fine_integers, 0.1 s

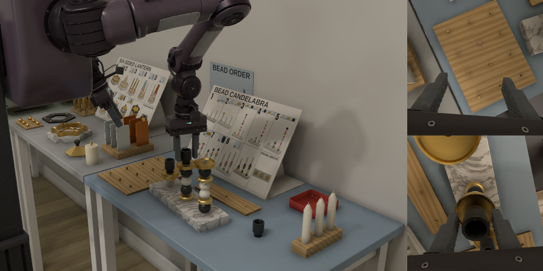R 416 -92 169, -1 0 -100, -96 28 1, 42. L 393 247 197, 38 -23 -90, -51 -86 0, 70. Base. Camera -393 -1138 709, 60 72 -34, 77 -64 0
41590,-9150,16864,18845,-25073,-105,4216,39250,24688,19728,28399,-7744,6646,7011,0,0,0

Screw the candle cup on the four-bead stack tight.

41591,-9133,16860,24081,-20058,-77,4216,39263,24696,19737,28405,-7747,6632,7011,1,-9,3
